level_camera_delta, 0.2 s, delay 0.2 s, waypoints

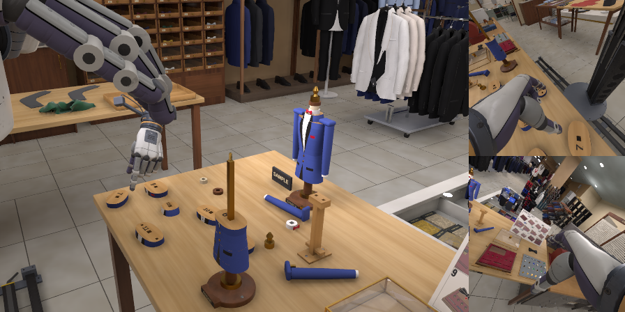R -105 92 237, 31 94 12, 88 -34 33, 96, tips 15 -12 123, 21 106 124, 4 106 125, -13 107 122, -28 104 102. L -277 498 989, -40 91 -13, -30 1 95, 62, tips 15 6 124, 15 -100 125, 6 -43 74, -10 -40 66, -21 -39 60. Camera 1458, 0 40 92, 100 0 0

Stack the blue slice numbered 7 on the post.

R501500501500500500500t500500500 L442537559501550501499t500500500m500500500r500500498l500500500
